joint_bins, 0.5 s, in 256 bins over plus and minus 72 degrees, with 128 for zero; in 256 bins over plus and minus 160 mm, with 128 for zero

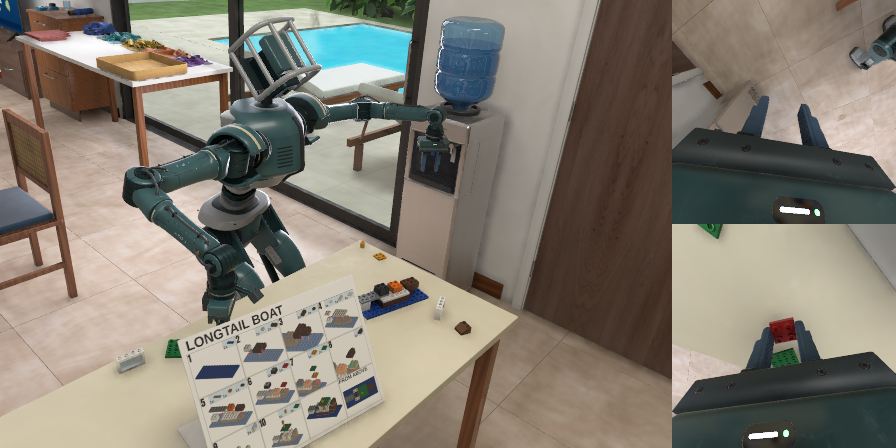R joints 79 106 -96 94 92 -73 -34, 263 -612 75, 0 0 -100, 38 -93 0, 31. L joints 72 74 -66 79 84 -96 -55, 450 520 156, -1 0 -100, -86 -51 0, 41. Torso joints 323. Base. Camera 910 -1544 967, -33 82 -46, 91 40 6

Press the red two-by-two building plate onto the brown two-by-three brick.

125 110 136 147 120 123 154 27 128 128 128 128 128 128 128 96 128 128 128 128
